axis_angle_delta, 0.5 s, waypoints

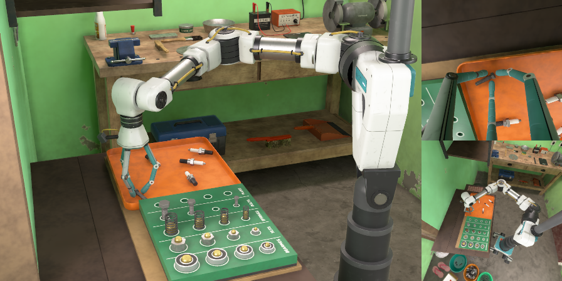R 652 -67 31, 0 0 -100, -31 -95 0, 23, tips 0 -18 199, 16 9 199, -16 9 199. Base. Camera 401 1334 825, 3 -91 -41, -100 -3 -1

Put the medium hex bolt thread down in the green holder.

position: 0.0 0.0 -0.4; rotation: 0.17 0.36 0.91 0.3; gripper: 1.5; thumb: 0.0 0.5 0.0; index: -0.4 -0.2 0.0; middle: 0.4 -0.2 0.0
base: 0.0 0.0 0.0
